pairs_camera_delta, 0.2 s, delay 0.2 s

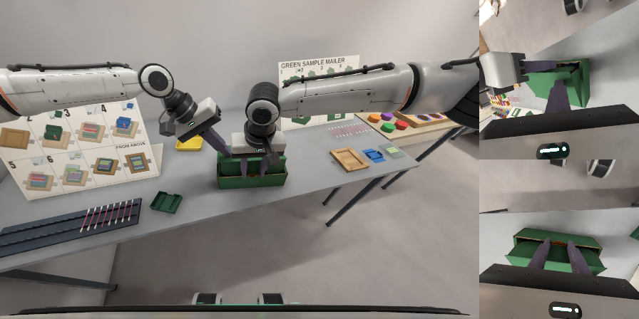R 42 44 511, -1 57 82, -100 5 -5, 45. L -37 -21 498, 53 55 65, -85 40 36, 0. Base. Head 0 48. Camera 495, 0 -67 -74

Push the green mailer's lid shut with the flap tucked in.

R: position x=+3 y=+2 z=-26 rotation rx=+4.2 ry=+0.0 rz=+0.0 | L: position x=+0 y=+20 z=+14 rotation rx=+0.0 ry=-0.1 rz=+0.0 grip=+1 | base forward=+0 left=+0 turn_left=+0.0
